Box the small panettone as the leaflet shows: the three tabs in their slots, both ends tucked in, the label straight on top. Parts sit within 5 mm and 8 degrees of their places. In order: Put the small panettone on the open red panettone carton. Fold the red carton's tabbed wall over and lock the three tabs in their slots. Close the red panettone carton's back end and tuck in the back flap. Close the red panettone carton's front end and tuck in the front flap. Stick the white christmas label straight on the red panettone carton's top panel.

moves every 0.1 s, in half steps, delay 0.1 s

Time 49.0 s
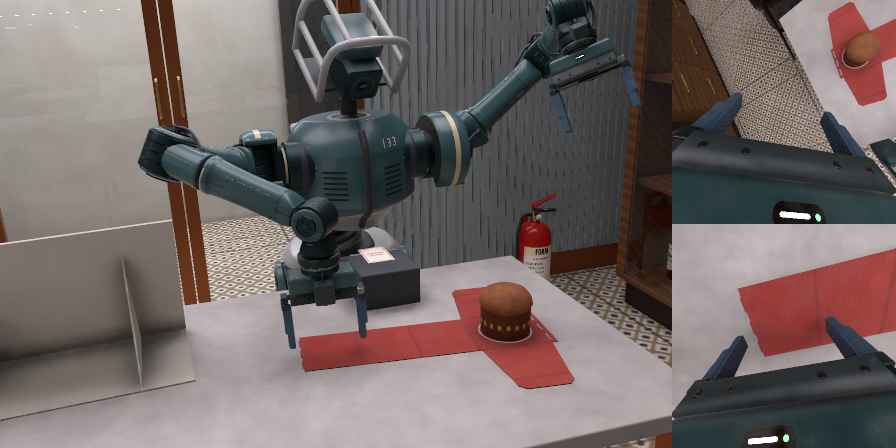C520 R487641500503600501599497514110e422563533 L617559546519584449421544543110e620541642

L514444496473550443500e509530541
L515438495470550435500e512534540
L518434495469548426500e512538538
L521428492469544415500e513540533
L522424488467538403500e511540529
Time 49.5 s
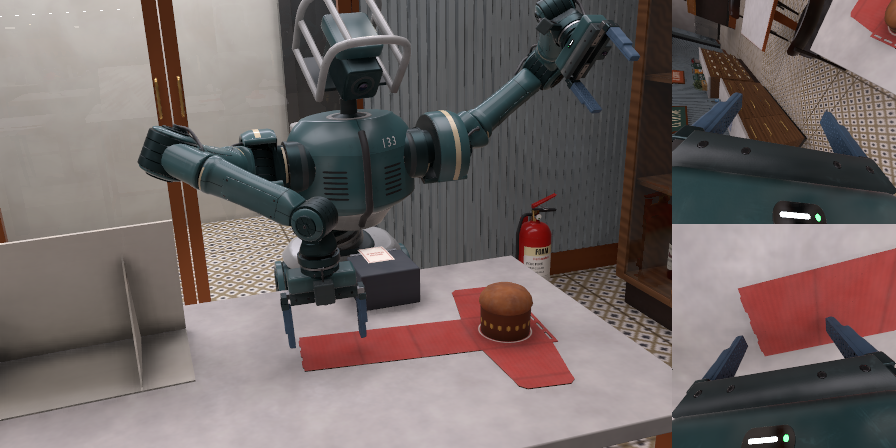C520 R487640500503600501599497514110e422563533 L621544545528554421480584550110e623550653

L519424485467532397500e513540525
L512430484468524395500e512538519
L501440484470520400500e511534515
L485450487471518404500e510532509
L470460492471518407500e512534505
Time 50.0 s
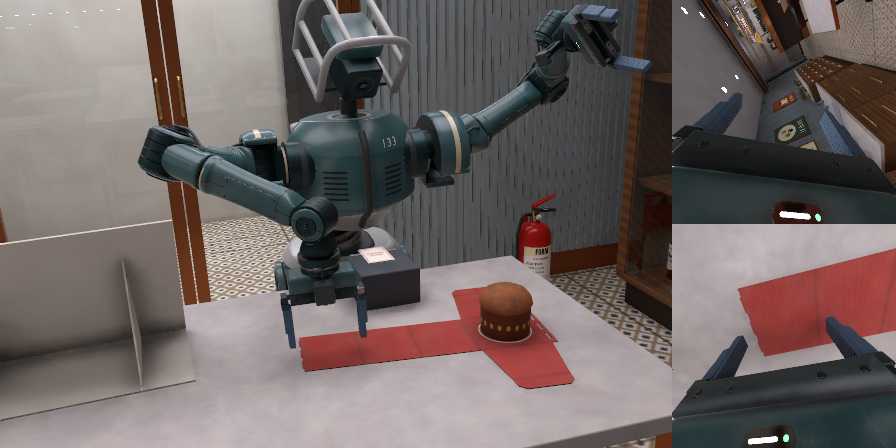C520 R487640500503600501599497514110e422563533 L625525542530501405568570522110e625559658

L453472495471520409500e513536504
L438484500472522412500e514538499
L425496505473526414500
L413510510475528415500
L404526513476530416500
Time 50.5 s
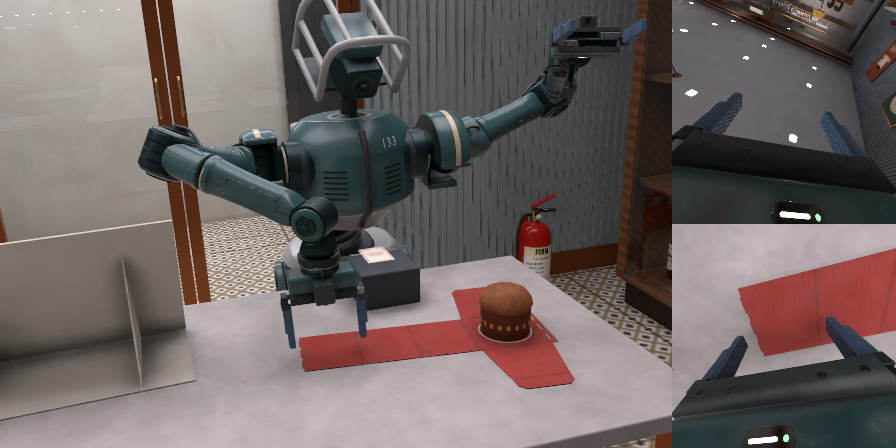C520 R487640500503600501599497514110e422563533 L614519540502467406600505500110e629568659

L400544518479532419500
L400564520481532420500e514538478
L403580523482534422500e517544472
L412598520486534420500e517538469
L423610519489532420500e514530470
